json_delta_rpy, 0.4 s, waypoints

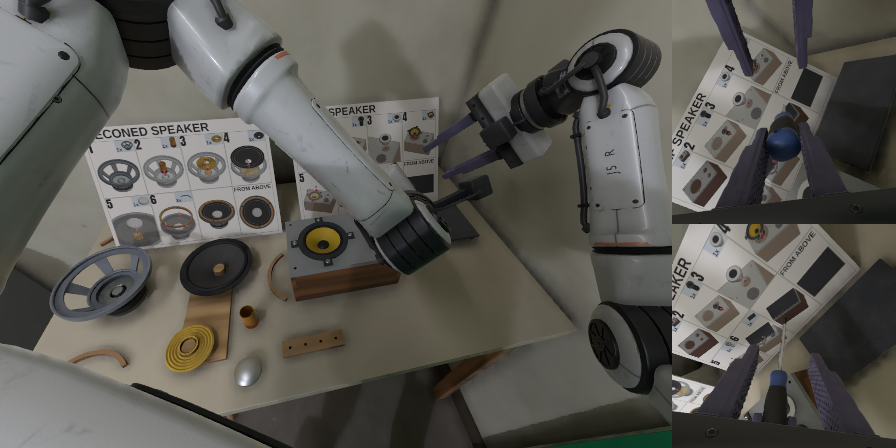R 651 -32 249, 37 51 -78, -27 -74 -62, 57. L 572 21 218, 90 6 -44, -26 -74 -62, 33. Base. Head 18 46. Camera 147 25 536, 66 22 -72, 31 -95 0

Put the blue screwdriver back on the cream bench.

{"right": {"position": {"x": -14.3, "y": 27.2, "z": -26.0}, "rotation": {"roll": 0.2, "pitch": 0.1, "yaw": 0.7}}, "left": {"position": {"x": 10.7, "y": -4.1, "z": 0.8}, "rotation": {"roll": -0.1, "pitch": -0.3, "yaw": -0.1}, "grip": 0.01}, "base": {"forward": 0.0, "left": -0.1, "turn_left": 0.0}, "head": {"pan": -0.1, "tilt": 0.0}}
